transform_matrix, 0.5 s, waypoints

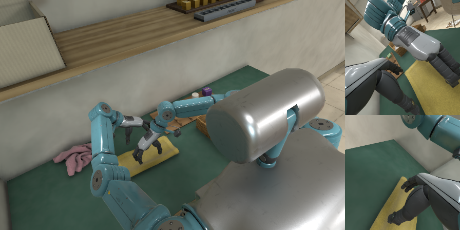R 508 102 63, 0 0 -100, 8 100 0, 77, tips 15 0 125, 21 93 125, 4 93 125. L 609 96 98, -1 -9 -100, 9 99 -9, 96, tips 15 11 123, 21 -102 125, 4 -104 125. Base. Camera -37 298 794, 64 -38 -66, -55 -83 -6
right matrix: -0.997 0.083 -0.004 0.508 0.083 0.997 0.001 0.102 0.004 0.001 -1.000 0.063; gripper: 0.077; thumb: 0.015 0.000 0.125; index: 0.021 0.093 0.125; middle: 0.004 0.093 0.125
left matrix: -0.996 0.087 -0.006 0.609 0.087 0.992 -0.088 0.096 -0.002 -0.088 -0.996 0.098; gripper: 0.096; thumb: 0.015 0.011 0.123; index: 0.021 -0.102 0.125; middle: 0.004 -0.104 0.125
base: 0.000 0.000 0.000

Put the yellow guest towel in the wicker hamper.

right matrix: -0.998 0.068 -0.003 0.507 0.068 0.998 0.001 0.104 0.003 0.001 -1.000 0.023; gripper: 0.078; thumb: 0.015 0.001 0.125
left matrix: -0.996 0.086 -0.006 0.609 0.086 0.992 -0.088 0.096 -0.002 -0.088 -0.996 0.098; thumb: 0.015 0.011 0.124; index: 0.021 -0.103 0.125
